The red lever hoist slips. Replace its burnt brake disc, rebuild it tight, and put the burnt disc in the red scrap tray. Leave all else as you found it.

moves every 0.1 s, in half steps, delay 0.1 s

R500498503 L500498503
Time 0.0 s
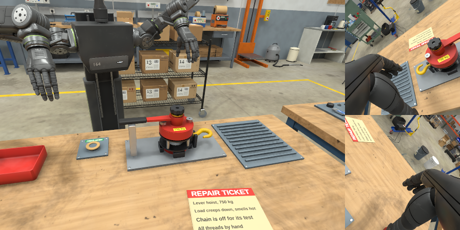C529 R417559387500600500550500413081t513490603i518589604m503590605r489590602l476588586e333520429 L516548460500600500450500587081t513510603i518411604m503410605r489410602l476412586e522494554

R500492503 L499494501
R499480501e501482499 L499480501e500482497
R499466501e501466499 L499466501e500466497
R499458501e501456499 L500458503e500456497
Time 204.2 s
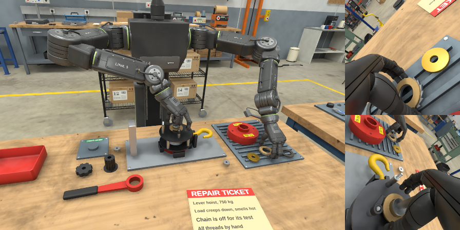C529 R511599408500600499590500457064t513501604i520577605m506578606r492534555l482533550e417534416 L599622402500600500475500597056t513505604i520436606m505436605r491467556l482467550e609541489

Rl500500501 Lt500489501i500503499m500503499r500500499
Lt500481502i499507499m500507498r500500497l501500498
Lt501476501i499511498m500510497
R497482503500502500500e503486500 L499486501t501479501
R499454501500508500500e501468501 L499466501t501479500i499511498m499511497r500500498l501500498
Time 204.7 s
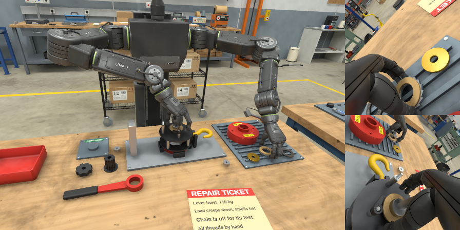C529 R511599408500600499590500457064t513501604i520577605m506578606r492534555l482533550e417534416 L599622402500600500475500597051t512500605i519437605m506437605r491467553l482467548e609541489

R489428497500510500500 L490444501500498500500r500500498
R474416489499512499500 L473428503500494500500r500500498l500500498
R446428476500512500500 L446422506500486500500r500500498l500500498
R418456464500512500500 L418428507500476500500
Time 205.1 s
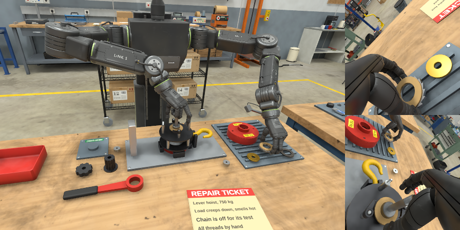C529 R508587407500600499587499451064t513501604i520577605m506578606r492534555l482533550e413527418 L596612402500600500472500596049t513499605i519437605m505438605r492467551l482467546e610537491

R395484450500516500500e411494535 L393438508500470500500r500500498l500499498e485478468
R381500443500518500500e405502544 L382444507500466500500e480478448
R377506439500520500500e406506548 L376446510500464500500e470476438
R377506442501518501500e413508550 L375446511500464500500r500499499l500499499e462474429
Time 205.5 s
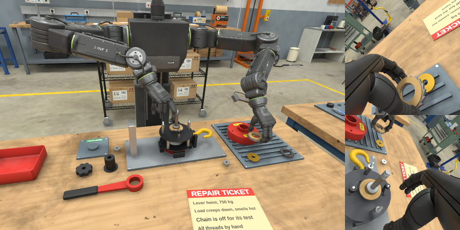C529 R490585398500600499582499443064t513501604i520577605m506578606r492534555l482533550e397526425 L578602403500600500455500589049t513499605i519437605m505438605r492467549l482466544e607534485

R388508448501516501500 L374444510500464500500e446454411
R406510456501514501500 L374444510500464500500e430430402
R420524462500512500500 L374444510503464500500e414412400
R427542464500512500500 L376444510503464500500r500499499e396402403
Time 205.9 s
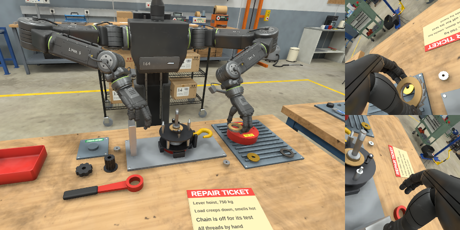C529 R474587390500600500578500437064t513501604i520577605m506578606r492534555l482533550e386528432 L560594404500600499440500580049t513499605i519437605m505438605r492466548l482465543e598524471

R424564464500512500500 L378446511501464499500e375392411
R418578464500514500500 L378446511501464499500e361388424
R421576464499512501500 L378444511501462499500e347392439
R429568470499512501500 L378444511500462500500e344402456
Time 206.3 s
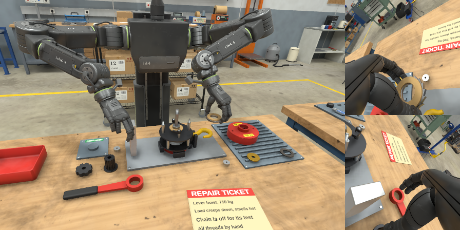C529 R462597384501600500573500432064t513501604i520577605m506578606r492534555l482533550e381533436 L540586406500600500425500566049t513499605i519437605m505438605r492465547l482465543e577507458

R451548479 L381450511500464500500e346420470
R474526489 L390460510500468500500e358438481
L405474508500472500500e375460487
L420490508501476501500e396480489
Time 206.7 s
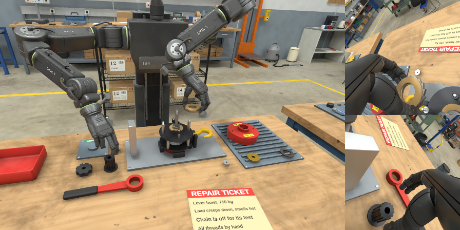C529 R453605380500600500570500429064t513501604i520577605m506578606r492534555l482533550e380535437 L521578407501600500413501549049t513499605i519437605m505438605r492465547l482465543e553495454

R503498503 L442500507501482501500e424494491
L466504507
L487500504499496501500
hold
